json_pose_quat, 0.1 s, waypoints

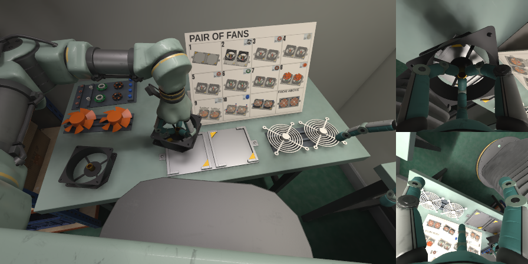R 297 -356 195, 0 0 -100, -24 97 0, 142, tips 0 -82 147, 71 41 147, -71 41 147. L 420 94 82, 0 1 -100, 100 -7 0, 14, tips 0 15 132, 14 -7 132, -13 -7 132. Base. Camera 97 4 545, 57 5 -82, 8 -100 0
{"right": {"position": [0.297, -0.356, 0.195], "rotation": [0.001, -0.119, 0.993, 0.000], "gripper": 0.142, "thumb": [0.000, -0.082, 0.147], "index": [0.071, 0.041, 0.147], "middle": [-0.071, 0.041, 0.147]}, "left": {"position": [0.420, 0.094, 0.082], "rotation": [0.002, -0.732, -0.681, -0.004], "gripper": 0.014, "thumb": [0.000, 0.015, 0.132], "index": [0.014, -0.007, 0.132], "middle": [-0.013, -0.007, 0.132]}, "base": [0.000, 0.000, 0.000]}

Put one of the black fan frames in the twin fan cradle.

{"right": {"position": [0.298, -0.356, 0.195], "rotation": [0.002, -0.119, 0.993, -0.002]}, "left": {"position": [0.391, 0.064, 0.052], "rotation": [0.004, -0.620, -0.784, 0.001], "gripper": 0.000, "thumb": [0.000, 0.013, 0.132], "index": [0.011, -0.006, 0.130], "middle": [-0.011, -0.007, 0.131]}}
